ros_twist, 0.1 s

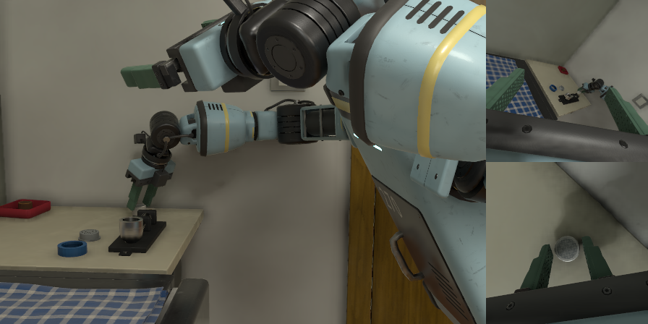R 571 -619 881, 33 -32 -89, -67 -74 2, 41. L 447 242 1247, 59 -80 -7, -71 -56 42, 110. Base. Camera 417 993 1248, -6 -98 -16, -100 6 0

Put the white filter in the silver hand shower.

right_twist: {linear: {x: 0.000, y: 0.000, z: 0.000}, angular: {x: 0.00, y: 0.00, z: 0.00}}
right_gripper: {position: 0.034}
left_twist: {linear: {x: 0.000, y: 0.000, z: 0.000}, angular: {x: 0.00, y: 0.00, z: 0.00}}
left_gripper: {position: 0.110}
cmd_vel: {linear: {x: 0.000, y: 0.000}, angular: {z: 0.00}}
